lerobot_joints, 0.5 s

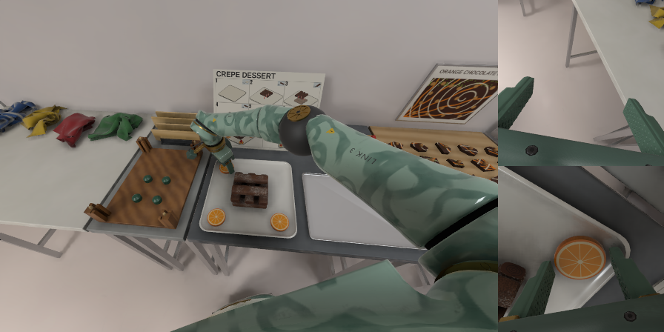R joints 86 -5 -114 42 -115 86 -90, 577 -48 27, 8 -18 -98, 91 42 0, 63. L joints 118 129 -74 127 101 -101 -119, 240 642 372, 58 50 -65, 65 -76 -1, 102. Torso joints 376. Base. Head -15 50. Camera 127 -20 549, 62 -17 -77, -26 -97 0
{"right_j1.pos": 85.9, "right_j2.pos": -5.1, "right_j3.pos": -113.9, "right_j4.pos": 41.8, "right_j5.pos": -114.6, "right_j6.pos": 86.0, "right_j7.pos": -89.5, "right_grip.pos": 57, "left_j1.pos": 117.9, "left_j2.pos": 129.2, "left_j3.pos": -74.1, "left_j4.pos": 126.5, "left_j5.pos": 101.1, "left_j6.pos": -100.6, "left_j7.pos": -118.7, "left_grip.pos": 93, "t1.pos": 376.5, "forward.pos": 0.0, "left.pos": 0.0, "turn_left.pos": 0.0, "pan.pos": -15.0, "tilt.pos": 50.0}

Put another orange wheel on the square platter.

{"right_j1.pos": 90.9, "right_j2.pos": 1.1, "right_j3.pos": -113.0, "right_j4.pos": 51.6, "right_j5.pos": -113.8, "right_j6.pos": 89.0, "right_j7.pos": -83.8, "right_grip.pos": 57, "left_j1.pos": 117.8, "left_j2.pos": 129.2, "left_j3.pos": -74.1, "left_j4.pos": 126.6, "left_j5.pos": 101.2, "left_j6.pos": -100.6, "left_j7.pos": -118.6, "left_grip.pos": 93, "t1.pos": 376.5, "forward.pos": 0.0, "left.pos": 0.0, "turn_left.pos": 0.0, "pan.pos": -15.0, "tilt.pos": 50.0}
